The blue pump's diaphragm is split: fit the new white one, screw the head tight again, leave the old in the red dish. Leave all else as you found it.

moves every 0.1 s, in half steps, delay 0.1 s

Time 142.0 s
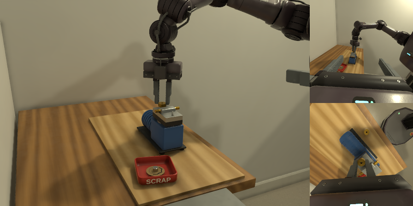C519 R507573461500600500594500466023e556487516 L568525368460510591591493541110e671531329

R503498503500614500500
R503498503500608500510e493512492
R503498503500582500508
R503498503500550500500e498500489
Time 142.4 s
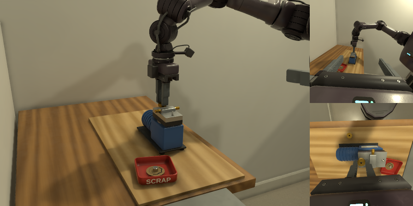C519 R507573461500600500537500407023e555488516 L568525368460510591591493541110e671531329

R503498503500524500500
hold
hold
hold
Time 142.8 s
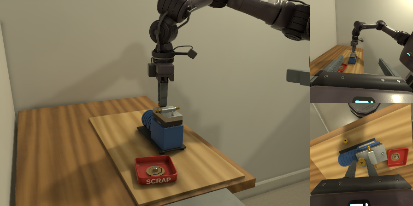C519 R507573461500600500514500401031e556488516 L568525368460510591591493541110e671531329

hold
R501498502500484500500
R501498502500462500500
R503498500500430500500
R503498500500402500500e504482486
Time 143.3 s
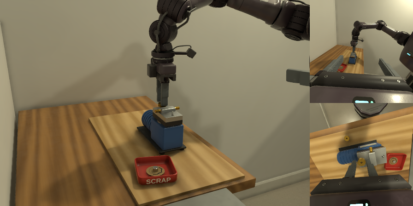C519 R507573461500600500534500406031e556488516 L568525368460510591591493541110e671531329

R503498503500390500500
R503498503500388500500
R503500503500386500500e507482483
R501500502500386500500e504490486
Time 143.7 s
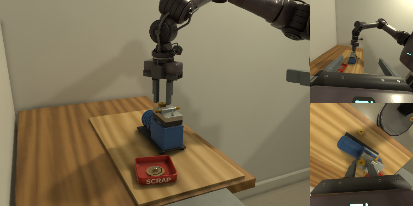C519 R507573461500600500592500462031e557484514 L568525368460510591591493541110e671531329

R501498502500386500500
R501498502500386500500e499500493
R503498503500386500500e495510497
R501500504500386500500
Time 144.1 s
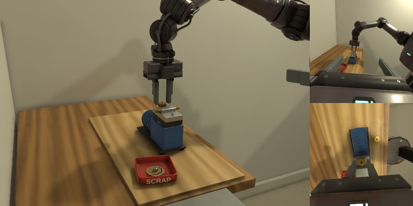C519 R507573461500600500588500547031e558482513 L568525368460510591591493541110e671531329

R500498503500386500500e499502493
R503498500500386500500
R504500502500386500500e498502494
R501498502500388500500e496506495
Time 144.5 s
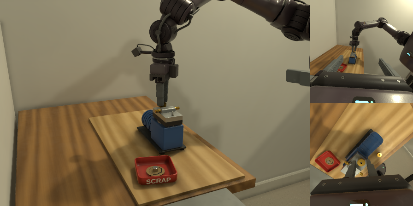C519 R507573461500600500521500598031e558482513 L568525368460510591591493541110e671532329

R501500504499388498500
R501498502499386498500e498504494
R503498500498386501500
R503500503500386500500e498504494
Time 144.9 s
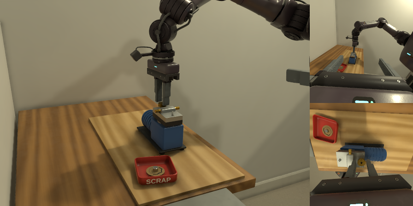C519 R507573461500600500440500580031e558482513 L568525368460510591591493541110e671531329

R503498503500386500500e496508493
R503500503500386500500
R501498502500386500500e496506493
R501498502500392500500
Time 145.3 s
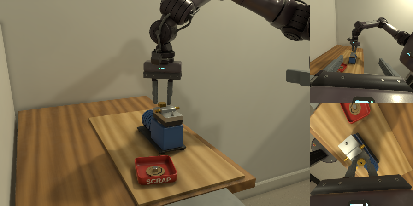C519 R507573461500600500400500505031e558482513 L568525368460510591591493541110e671531329

R501500504500420500500
R501498502500450500500
R504502502500476500500e495510494
R503508503500494500483
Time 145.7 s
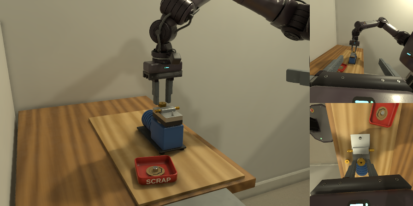C519 R507573461500600500411500454031e558481513 L568525368460510591591493541110e671531329

R501508504
R501502502
hold
hold
